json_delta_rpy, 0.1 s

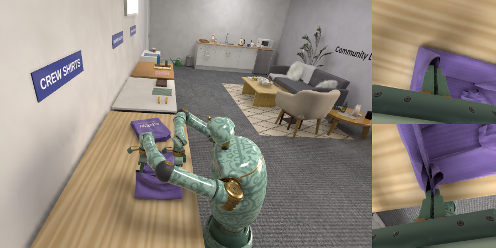R 384 -15 936, -2 8 -100, 15 -98 -9, 3. L 593 16 936, 12 13 -98, 16 -98 -11, 4. Base. Camera 322 972 1781, 4 -89 -46, -99 -9 9

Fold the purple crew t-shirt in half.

{"right": {"grip": 0.00}, "left": {"position": {"x": 0.1, "y": -0.3, "z": -0.1}, "grip": 0.00}, "base": {"forward": 2.8, "left": -19.5, "turn_left": 0.0}}
